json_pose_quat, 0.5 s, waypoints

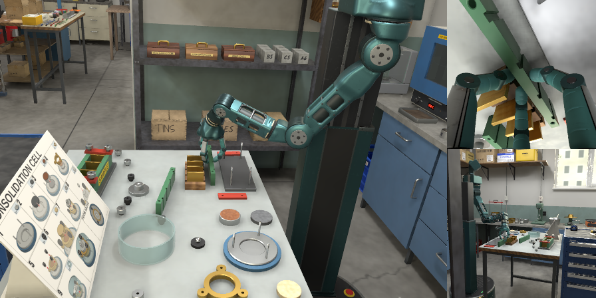R -86 -473 887, 0 0 -100, 83 56 0, 22, tips 0 -20 150, 18 10 151, -15 9 149. Base. Camera 1218 -496 1538, -91 5 -42, 3 100 7
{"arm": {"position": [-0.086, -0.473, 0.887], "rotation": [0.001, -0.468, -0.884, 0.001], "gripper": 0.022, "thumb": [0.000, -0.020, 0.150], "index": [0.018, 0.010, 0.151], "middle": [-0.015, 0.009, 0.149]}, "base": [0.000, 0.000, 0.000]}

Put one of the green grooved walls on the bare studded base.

{"arm": {"position": [-0.083, -0.474, 0.888], "rotation": [0.001, -0.468, -0.884, 0.002], "gripper": 0.000, "thumb": [0.000, 0.000, 0.141], "index": [-0.015, -0.008, 0.126], "middle": [0.012, -0.006, 0.131]}}
